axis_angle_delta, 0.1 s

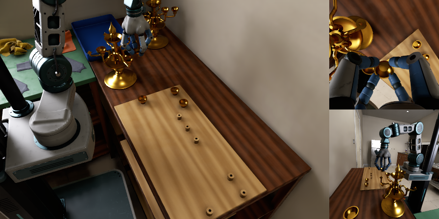R 440 272 244, 1 -1 -100, 15 -99 1, 35, tips 0 -27 156, 27 0 156, 0 27 157, -27 0 156. Base. Camera 223 -656 853, 24 65 -72, 94 -35 -1

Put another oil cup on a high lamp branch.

position: 0.9 5.0 1.6; rotation: 0.07 -0.02 1.00 7.7; gripper: 2.0; thumb: 0.0 2.7 -1.5; index: -4.0 0.0 -2.7; middle: 0.0 -4.5 -3.2; ring: 4.2 0.0 -2.9
base: 0.0 0.0 0.0
